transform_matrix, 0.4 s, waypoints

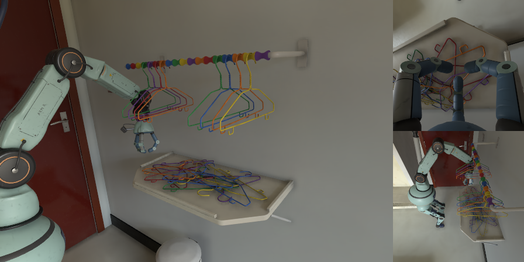R 462 -34 111, -18 -18 -97, 78 57 -25, 22, tips 0 -19 133, 16 10 133, -17 9 132. Base. Camera -186 -890 490, 74 62 -27, 63 -78 -7
matrix: -0.594 0.783 -0.185 0.462 0.804 0.568 -0.177 -0.034 -0.034 -0.254 -0.967 0.111; gripper: 0.022; thumb: 0.000 -0.019 0.133; index: 0.016 0.010 0.133; middle: -0.017 0.009 0.132
base: 0.000 0.000 0.000

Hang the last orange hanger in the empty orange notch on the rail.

matrix: -0.581 0.767 -0.273 0.542 0.811 0.521 -0.264 -0.065 -0.060 -0.375 -0.925 0.041; thumb: 0.000 -0.020 0.133; index: 0.017 0.010 0.132; middle: -0.017 0.010 0.132
